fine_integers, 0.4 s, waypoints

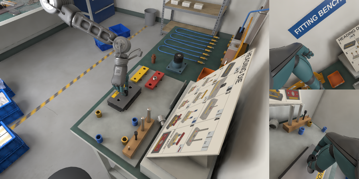R 227 -405 74, 11 6 -99, 24 -97 -4, 10, tips 16 29 124, 16 63 125, 7 44 64, -10 42 56. L 457 -57 497, 0 0 -100, -100 0 0, 96, tips 15 12 123, 21 -106 124, 4 -106 125, -13 -107 122. Camera 571 -803 658, -39 55 -74, 83 56 -3
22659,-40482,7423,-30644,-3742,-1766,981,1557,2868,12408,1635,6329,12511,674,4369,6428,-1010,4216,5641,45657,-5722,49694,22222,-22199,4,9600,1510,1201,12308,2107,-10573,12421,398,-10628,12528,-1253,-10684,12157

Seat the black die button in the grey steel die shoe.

23976,-41866,6485,-30484,-3811,-4468,0,1705,4933,11715,1910,4344,11751,639,4469,6242,-1007,4196,5638,45656,-5704,49671,22225,-22199,-4,9600,1510,1202,12308,2107,-10573,12421,398,-10628,12528,-1253,-10684,12157
